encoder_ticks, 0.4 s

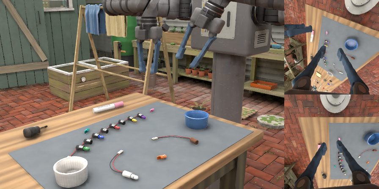R joints 95 29 -89 114 -123 109 -144, 449 -56 153, 6 2 -100, -23 97 1, 37. L joints 91 58 -77 132 -116 91 -118, 438 137 218, 26 -36 -90, -18 89 -41, 44. Camera 1171 809 413, -59 -74 -31, -78 63 -2
3124,2375,1037,3340,646,3291,414,37,3087,2703,1177,3548,732,3078,711,44

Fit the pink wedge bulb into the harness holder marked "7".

3049,2292,998,3239,569,3211,386,20,2827,2704,1180,3501,565,2708,867,18
